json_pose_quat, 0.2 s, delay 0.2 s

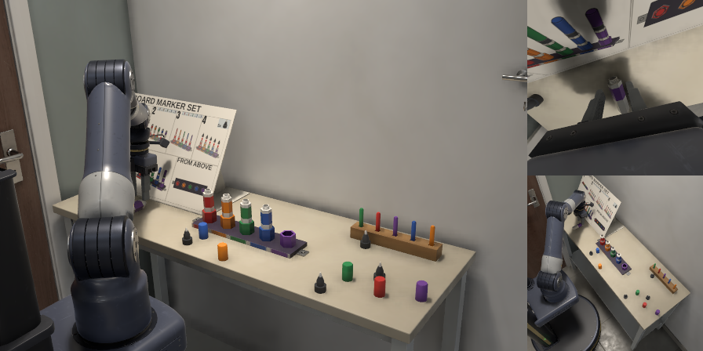R 472 369 43, -7 0 -100, -1 -100 0, 41. Base. Camera -555 -839 693, 74 56 -37, 59 -81 -3
{"arm": {"position": [0.472, 0.369, 0.043], "rotation": [0.001, 0.999, -0.004, -0.037], "gripper": 0.041}, "base": [0.000, 0.000, 0.000]}

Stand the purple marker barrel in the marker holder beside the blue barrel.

{"arm": {"position": [0.472, 0.369, 0.017]}}
